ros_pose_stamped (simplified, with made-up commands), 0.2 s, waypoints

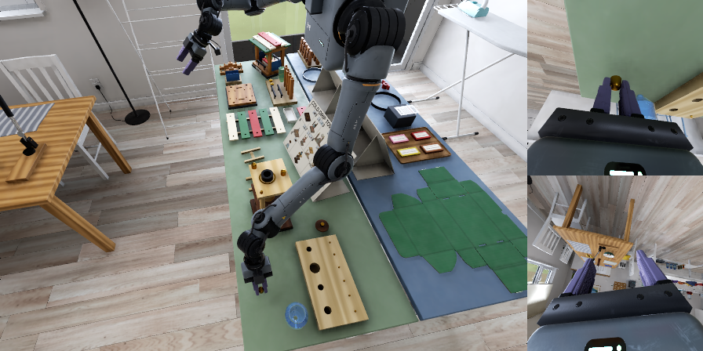R 567 -270 467, 71 -3 -71, -25 92 -29, 74. L 393 578 60, -4 42 -91, -100 -7 0, 19. Base. Camera 392 803 974, -8 -62 -78, -98 18 -3
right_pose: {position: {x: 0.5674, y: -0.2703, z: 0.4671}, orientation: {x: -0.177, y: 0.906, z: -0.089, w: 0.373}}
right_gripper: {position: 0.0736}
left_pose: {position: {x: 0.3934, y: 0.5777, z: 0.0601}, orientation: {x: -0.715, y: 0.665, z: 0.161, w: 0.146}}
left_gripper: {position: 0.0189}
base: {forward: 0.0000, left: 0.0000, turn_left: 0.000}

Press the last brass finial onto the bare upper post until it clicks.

right_pose: {position: {x: 0.5670, y: -0.2706, z: 0.4668}, orientation: {x: -0.177, y: 0.906, z: -0.089, w: 0.373}}
left_pose: {position: {x: 0.3927, y: 0.5774, z: 0.0595}, orientation: {x: -0.715, y: 0.665, z: 0.161, w: 0.146}}
left_gripper: {position: 0.0000}
base: {forward: -0.0186, left: -0.0025, turn_left: 0.000}
